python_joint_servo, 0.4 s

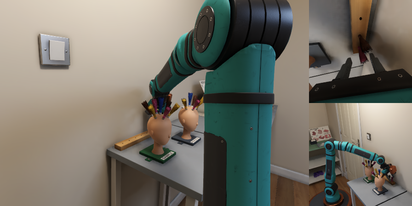R joints 9 5 106 -11 40 41, 786 -148 71, 46 -20 -87, 65 74 17, 53. Camera -81 214 368, 91 -35 -21, -35 -94 5
arm.servo_j([0.164, 0.096, 1.852, -0.193, 0.692, 0.711])
arm.gripper.move(0.053)

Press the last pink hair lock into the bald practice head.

arm.servo_j([0.164, 0.096, 1.850, -0.192, 0.694, 0.711])
arm.gripper.move(0.013)
